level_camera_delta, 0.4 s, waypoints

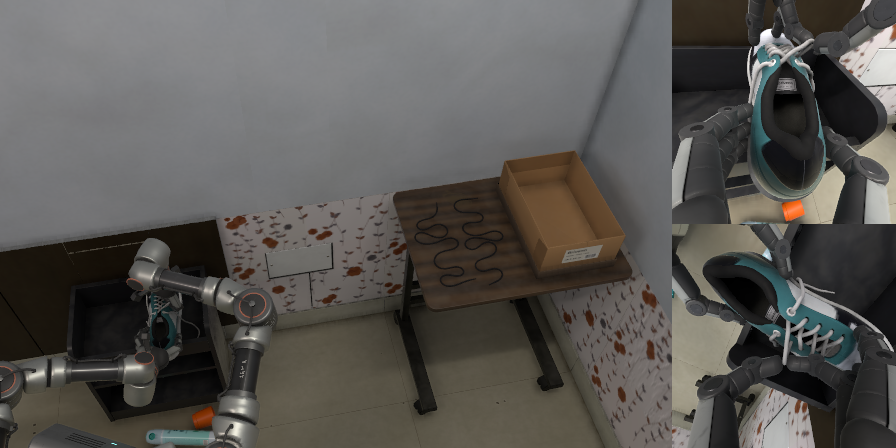R -513 1680 1093, 1 100 -2, -70 2 71, 3, tips 0 -11 129, 23 83 143, 0 10 130, -23 88 141. L -540 1742 1018, 1 43 90, 100 1 -2, 74, tips 0 48 145, 23 -41 147, 0 -44 147, -23 -48 147. Base. Camera 2212, -1 77 64, 100 2 0

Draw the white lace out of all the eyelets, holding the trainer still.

R500500500500500500505t500497500i500517489m500502500r500515488 L499501500500499500485t500476497i500514499m500515499r500512500 B500500500
